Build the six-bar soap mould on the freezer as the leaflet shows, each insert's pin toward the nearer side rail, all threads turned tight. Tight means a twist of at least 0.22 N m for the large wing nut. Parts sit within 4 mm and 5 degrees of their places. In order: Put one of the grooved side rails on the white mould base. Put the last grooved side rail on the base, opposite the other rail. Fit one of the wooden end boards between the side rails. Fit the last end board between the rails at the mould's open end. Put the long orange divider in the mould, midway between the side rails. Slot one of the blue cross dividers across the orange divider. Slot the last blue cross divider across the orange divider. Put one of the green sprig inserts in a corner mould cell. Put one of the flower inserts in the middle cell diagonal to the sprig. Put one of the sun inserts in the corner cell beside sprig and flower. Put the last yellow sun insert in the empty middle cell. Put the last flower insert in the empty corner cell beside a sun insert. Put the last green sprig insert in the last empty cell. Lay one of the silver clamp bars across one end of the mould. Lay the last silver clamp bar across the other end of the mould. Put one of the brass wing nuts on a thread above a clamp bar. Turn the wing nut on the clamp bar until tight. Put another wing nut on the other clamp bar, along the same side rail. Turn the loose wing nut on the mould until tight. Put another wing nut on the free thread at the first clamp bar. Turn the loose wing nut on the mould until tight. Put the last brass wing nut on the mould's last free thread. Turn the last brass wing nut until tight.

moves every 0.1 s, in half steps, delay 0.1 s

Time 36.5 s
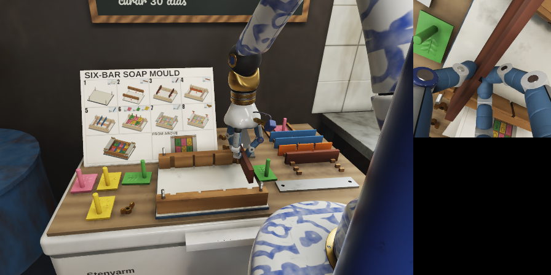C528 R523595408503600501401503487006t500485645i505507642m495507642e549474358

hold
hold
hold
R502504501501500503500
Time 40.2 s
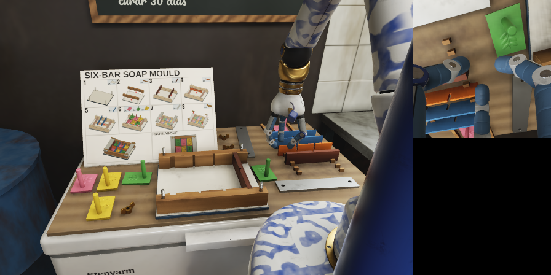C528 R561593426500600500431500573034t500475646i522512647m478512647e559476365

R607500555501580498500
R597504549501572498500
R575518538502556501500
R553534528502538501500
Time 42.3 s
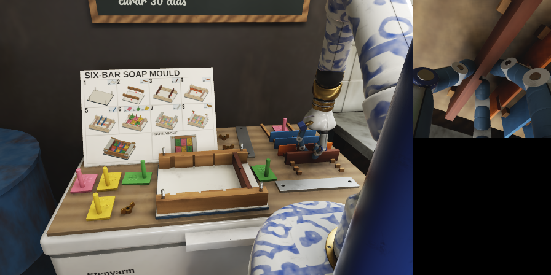C528 R585610438501600501486499599015t500483646i512508646m488508646e565490384

Rt500528482i471481474m529482475
R500498500t500529481i475482477m524482478
Ri474481475m526482476
hold
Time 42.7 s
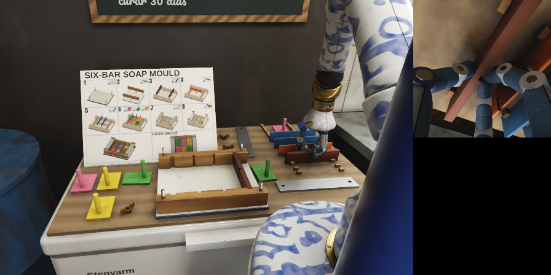C528 R585611438501600501486499599005t500485645i505507643m495507642e565490384

hold
R500490500
R500482500
R500474500
R500470500
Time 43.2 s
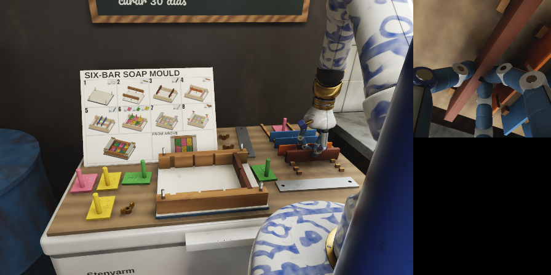C528 R585608438500600501486499599005t500485645i505507643m495507642e565489382

R498466499500502500500
R495462497e485484482
R485448493500506500500e480476471
R471436490500512500500
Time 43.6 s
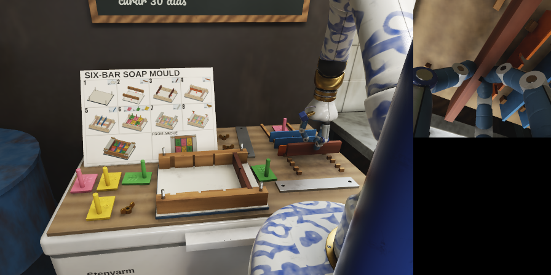C528 R584600438500600501488499599005t500485645i505507643m495507642e562484377

R449438481498522499500
R426450472497532501500
R404468465499540502500
R393482461499546502500
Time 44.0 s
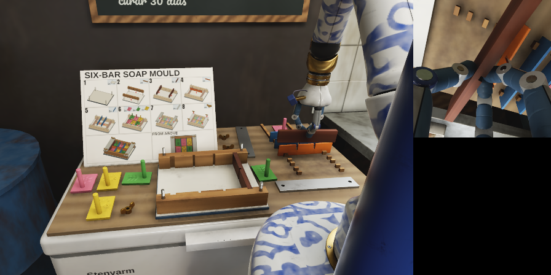C528 R572589434500600501507499600005t500485645i505507643m495507642e555478367

R388488461499548502500
R386492461499550502500
R387494460499550502500
R387494460497548501500
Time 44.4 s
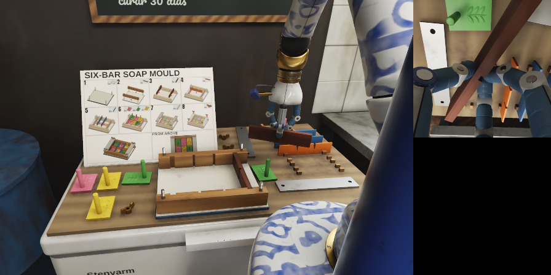C528 R547586425500600501541499591005t500485645i505507643m495507642e546475358

R388492461496548502500
R387492460498550503500
R385492459499550502500e453504465
R387492460499548502500e451508466
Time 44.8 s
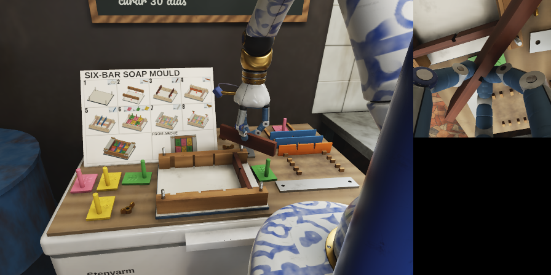C528 R523585417499600501571500571005t500485645i505507643m495507642e536475351

R387492460499548502500
R389494459499550502500
R391496460499548502500
R396500463499544502500
